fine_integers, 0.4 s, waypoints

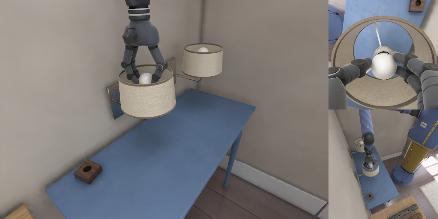R 773 -229 1092, 0 1 -100, 98 -19 -1, 42, tips 0 -33 176, 15 28 177, -15 35 178. Base. Camera 566 289 1323, 23 -81 -54, -97 -25 -3
77336,-22855,109203,-24134,-19959,-47,4211,0,-3301,17598,1517,2789,17702,-1517,3529,17818,0,0,0

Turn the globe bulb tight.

77274,-23541,109211,-24772,-19196,91,4713,0,-3632,17624,1517,3113,17740,-1517,3828,17825,-4,-14,-5
